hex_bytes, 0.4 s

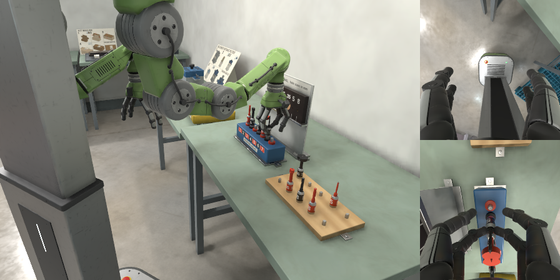R 235 459 1031, 0 100 0, -94 0 -35, 45, tips 18 -31 147, 18 30 147, -18 13 142, -18 -12 142. L -257 420 1022, 0 100 0, 86 0 -52, 126, tips 18 74 147, 18 -74 147, -18 -74 147, -18 74 147. Base. Camera 588, 0 44 90, 100 0 0

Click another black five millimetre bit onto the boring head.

7FE80A8D4800800800A4C8008008008008008008008008008008008007FE7FC800800800800000800800800800800800800800800800800800800800800
